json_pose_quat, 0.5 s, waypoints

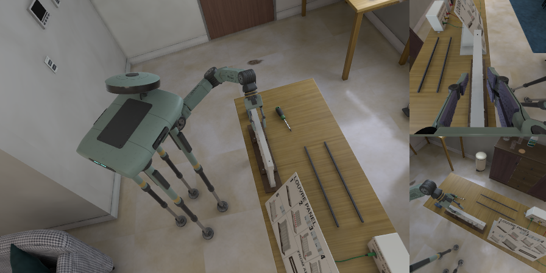R 304 -512 1092, -57 -41 -71, -58 82 -1, 39. Base. Camera -398 -902 2170, 41 46 -79, 46 -85 -26
{"arm": {"position": [0.304, -0.512, 1.092], "rotation": [0.363, 0.278, -0.881, 0.119], "gripper": 0.039}, "base": [0.000, 0.000, 0.000]}

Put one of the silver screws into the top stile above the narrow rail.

{"arm": {"position": [0.304, -0.512, 1.103], "rotation": [0.364, 0.278, -0.881, 0.119]}}
